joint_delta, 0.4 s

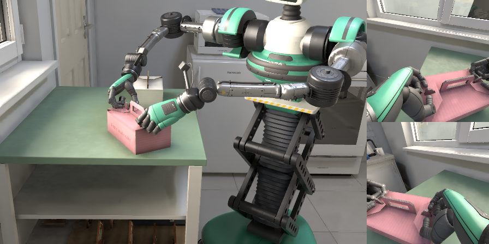R joints 71 94 -80 111 90 -19 51, 520 -359 78, 27 62 -74, 92 -38 1, 11, tips 17 28 106, 17 65 108, 7 43 74, -10 40 66, -21 39 60. L joints 82 5 -81 63 82 -36 44, 583 -207 79, -25 -62 -74, -93 37 0, 10, tips 18 -29 107, 18 -65 108, 6 -43 74, -10 -40 66, -22 -39 60. Torso joints 229. Base. Camera 1428 485 506, -78 -52 -36, -57 82 4

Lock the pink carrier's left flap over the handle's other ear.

R498496497495506498494497t500503499i501497498m500500498r500500498l500500498 L494495498492498504496501t500500500i499500500m500500500r500500500l500500501 B500500500
